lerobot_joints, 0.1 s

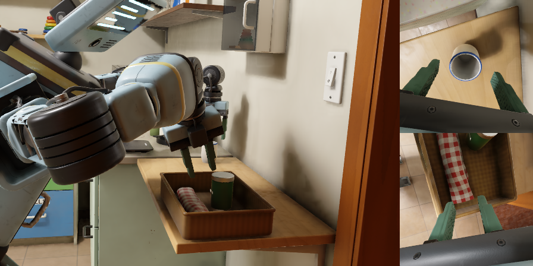R joints 149 78 -97 135 -78 77 -33, 406 -272 146, 31 27 -91, 95 0 32, 36. L joints 130 45 -91 77 -85 97 -88, 601 328 98, 1 0 -100, 87 -50 1, 82. Torso joints 355. Base. Camera 167 -1125 381, 26 95 -18, 97 -25 5
{"right_j1.pos": 149.5, "right_j2.pos": 77.9, "right_j3.pos": -97.2, "right_j4.pos": 135.3, "right_j5.pos": -78.1, "right_j6.pos": 77.1, "right_j7.pos": -33.4, "right_grip.pos": 33, "left_j1.pos": 130.0, "left_j2.pos": 44.9, "left_j3.pos": -90.9, "left_j4.pos": 76.9, "left_j5.pos": -84.8, "left_j6.pos": 96.5, "left_j7.pos": -87.7, "left_grip.pos": 74, "t1.pos": 354.9, "forward.pos": 0.0, "left.pos": 0.0, "turn_left.pos": 0.0}

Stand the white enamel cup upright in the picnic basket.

{"right_j1.pos": 149.5, "right_j2.pos": 77.9, "right_j3.pos": -97.2, "right_j4.pos": 135.3, "right_j5.pos": -78.1, "right_j6.pos": 77.1, "right_j7.pos": -33.4, "right_grip.pos": 33, "left_j1.pos": 129.6, "left_j2.pos": 44.9, "left_j3.pos": -91.0, "left_j4.pos": 77.2, "left_j5.pos": -85.1, "left_j6.pos": 96.1, "left_j7.pos": -87.5, "left_grip.pos": 74, "t1.pos": 354.9, "forward.pos": -0.1, "left.pos": 0.0, "turn_left.pos": 0.0}
